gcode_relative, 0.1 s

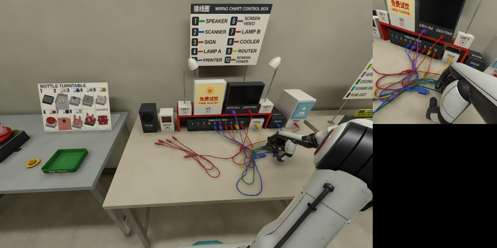R 530 -333 24, -1 37 -93, 100 3 0, 15, tips 24 41 155, 24 93 156, 9 62 105, -14 57 94, -31 56 85. Base. Head -3 37. Camera 28 150 622, 80 -4 -60, -5 -100 0

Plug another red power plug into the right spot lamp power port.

G91 G1 X1.9 Y-10.6 Z-1.2 A0.2 B0.0 C-0.3 S14.3
